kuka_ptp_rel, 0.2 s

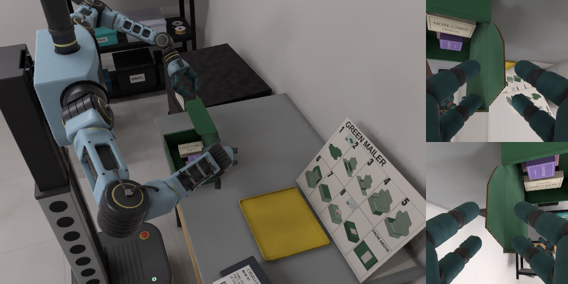R joints 21 82 -42 120 110 -39 -145, 425 -198 983, 28 69 -67, -93 36 -2, 30, tips 19 -23 131, 19 23 131, -19 23 131, -19 -23 131. L joints 55 81 -77 117 117 -38 -149, 435 193 982, 25 -70 -67, 95 32 2, 29, tips 18 23 131, 19 -22 131, -19 -23 131, -19 22 131. Torso joints 769. Base. Camera 145 -1023 1815, 22 72 -66, 95 -31 -2

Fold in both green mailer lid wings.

R: PTP_REL {A1 1.48, A2 -6.35, A3 -1.94, A4 -2.63, A5 -6.94, A6 -1.17, A7 3.65}
R: GRIP(17.1)
R: SET_thumb({thumb_x 0.0, thumb_y 6.9, thumb_z -2.0})
R: SET_index({index_x 0.0, index_y -12.0, index_z -3.0})
R: SET_middle({middle_x 0.0, middle_y -12.1, middle_z -3.0})
R: SET_ring({ring_x 0.0, ring_y 12.0, ring_z -3.0})
L: PTP_REL {A1 -0.58, A2 -4.51, A3 -1.24, A4 -1.81, A5 -4.27, A6 2.07, A7 3.15}
L: GRIP(16.6)
L: SET_thumb({thumb_x 0.0, thumb_y -7.3, thumb_z -2.0})
L: SET_index({index_x 0.0, index_y 11.3, index_z -3.1})
L: SET_middle({middle_x 0.0, middle_y 12.3, middle_z -2.7})
L: SET_ring({ring_x 0.0, ring_y -12.3, ring_z -3.1})
